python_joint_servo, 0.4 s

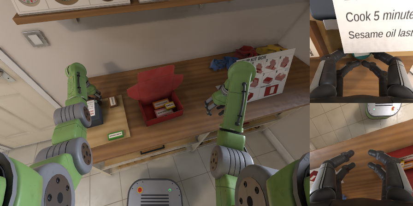R joints 15 -23 91 51 75 -165 -30, 458 -301 171, 0 -1 -100, 0 100 -1, 32, tips 18 -24 146, 18 24 147, -18 24 147, -18 -24 147. L joints 21 39 23 28 35 -109 -62, 623 401 27, 0 0 -100, -23 97 0, 35, tips 18 25 146, 18 -26 146, -18 -9 141, -18 9 141. Torso joints 768. Base. Head 0 55. Camera 106 1 744, 57 0 -82, 0 -100 0
right.servo_j([0.267, -0.405, 1.591, 0.883, 1.306, -2.876, -0.530])
right.gripper.move(0.032)
right.move_thumb(0.018, -0.024, 0.146)
right.move_index(0.018, 0.024, 0.147)
right.move_middle(-0.018, 0.024, 0.147)
right.move_ring(-0.018, -0.024, 0.147)
left.servo_j([0.359, 0.689, 0.396, 0.482, 0.610, -1.901, -1.082])
left.gripper.move(0.035)
left.move_thumb(0.018, 0.025, 0.146)
left.move_index(0.018, -0.026, 0.146)
left.move_middle(-0.018, -0.009, 0.141)
left.move_ring(-0.018, 0.009, 0.141)
torso.move(0.768)
base.move(0.000, 0.000, 0.000)
head.move(0.000, 0.961)

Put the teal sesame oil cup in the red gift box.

right.move_thumb(0.018, -0.023, 0.147)
right.move_middle(-0.018, 0.024, 0.146)
left.servo_j([0.357, 0.689, 0.411, 0.480, 0.619, -1.920, -1.071])
left.gripper.move(0.020)
left.move_thumb(0.018, 0.010, 0.142)
left.move_index(0.018, -0.005, 0.140)
left.move_middle(-0.018, -0.005, 0.141)
left.move_ring(-0.018, 0.005, 0.141)
